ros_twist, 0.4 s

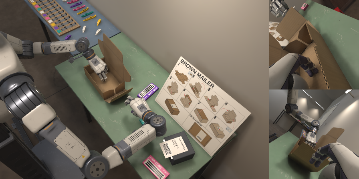R 458 -279 884, 6 58 -81, 7 81 58, 35, tips 15 22 124, 24 71 125, 6 72 126, -10 40 66, -22 39 60. L 495 44 799, 18 -3 -98, 2 100 -2, 39, tips 15 -20 124, 24 -74 125, 6 -74 125, -10 -40 66, -21 -39 60. Base. Camera 59 -784 1927, 38 45 -81, 76 -65 0

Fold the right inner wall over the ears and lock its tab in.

right_twist: {linear: {x: 0.001, y: -0.001, z: -0.082}, angular: {x: 0.08, y: 0.00, z: 0.00}}
right_gripper: {position: 0.035}
right_thumb: {thumb_x: 0.000, thumb_y: 0.000, thumb_z: 0.000}
right_index: {index_x: 0.000, index_y: 0.000, index_z: 0.000}
right_middle: {middle_x: 0.000, middle_y: 0.000, middle_z: 0.000}
right_ring: {ring_x: 0.000, ring_y: 0.000, ring_z: 0.000}
right_little: {little_x: 0.000, little_y: 0.000, little_z: 0.000}
left_twist: {linear: {x: 0.000, y: -0.001, z: 0.000}, angular: {x: 0.00, y: 0.00, z: 0.01}}
left_gripper: {position: 0.052}
left_thumb: {thumb_x: 0.001, thumb_y: 0.003, thumb_z: 0.001}
left_index: {index_x: 0.002, index_y: -0.002, index_z: 0.000}
left_middle: {middle_x: 0.000, middle_y: 0.000, middle_z: 0.000}
left_ring: {ring_x: 0.000, ring_y: 0.000, ring_z: 0.000}
left_little: {little_x: 0.000, little_y: 0.000, little_z: 0.000}
cmd_vel: {linear: {x: 0.000, y: 0.000}, angular: {z: 0.000}}
